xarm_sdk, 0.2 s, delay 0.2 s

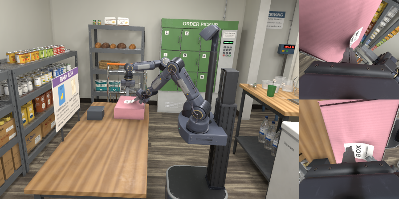R 598 -181 139, 4 4 -100, -100 -1 -4, 0. L 522 -128 116, 57 -64 -51, 67 1 74, 0. Base. Camera 382 1615 666, 2 -95 -30, -100 -3 4
right.set_servo_cartesian([598.2, -180.6, 139.4, -177.7, 2.3, -89.5])
right.set_gripper_position(0)
left.set_servo_cartesian([522.0, -127.7, 116.0, 124.7, 25.7, 58.6])
left.set_gripper_position(2)
base.move(0.0, 0.0, 0.0)

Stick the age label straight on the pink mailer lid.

right.set_servo_cartesian([604.1, -151.5, 108.9, -179.9, 0.1, -89.6])
left.set_servo_cartesian([522.1, -127.6, 115.9, 124.7, 25.7, 58.6])
left.set_gripper_position(0)
base.move(0.1, -0.2, 0.0)
